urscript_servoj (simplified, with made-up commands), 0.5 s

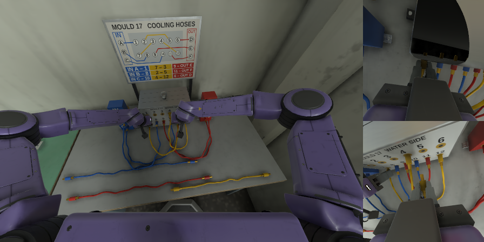R joints 104 19 65 100 61 61 -115, 534 22 999, 39 21 -90, 14 -98 -17, 15. L joints 104 44 49 100 60 46 -115, 577 206 913, 41 -10 -91, 13 -98 17, 15. Torso joints 829. Base. Head 0 52. Camera 123 0 1539, 62 0 -79, 0 -100 0
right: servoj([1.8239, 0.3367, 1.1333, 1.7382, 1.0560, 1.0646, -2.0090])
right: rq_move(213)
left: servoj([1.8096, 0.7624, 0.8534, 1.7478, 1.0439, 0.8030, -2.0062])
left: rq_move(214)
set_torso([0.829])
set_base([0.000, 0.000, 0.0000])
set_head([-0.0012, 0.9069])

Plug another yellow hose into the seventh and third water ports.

right: servoj([1.8172, 0.3321, 1.1340, 1.7217, 1.0650, 1.0613, -2.0221])
right: rq_move(254)
left: servoj([1.7859, 0.7285, 0.8686, 1.6633, 1.1082, 0.7825, -2.0674])
left: rq_move(255)
set_base([0.000, 0.000, -0.0001])
set_head([0.0016, 0.9051])
